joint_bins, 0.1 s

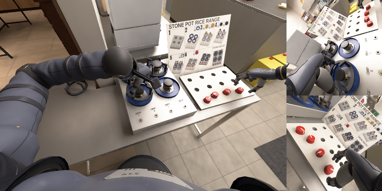R joints 88 71 -100 66 127 -57 -62, 560 -500 60, -1 0 -100, 73 68 -1, 57, tips 15 11 124, 24 83 125, 7 82 126, -10 40 66, -21 39 59. L joints 75 32 -69 131 51 -97 59, 439 48 156, 6 10 -99, -90 44 -1, 96, tips 15 14 121, 21 -95 127, 5 -115 123, -12 -101 121, -28 -100 105. Torso joints 646. Base. Camera 123 7 527, 58 5 -82, 9 -100 0

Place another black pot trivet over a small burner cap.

128 128 128 128 128 128 128 152 128 128 128 128 128 128 128 128 128 128 128 128 128 128 128 128 128 128 128 127 128 128 237 128 128 128 128 128 128 128 128 128 128 128 128 128 128 128 128 128 128 128
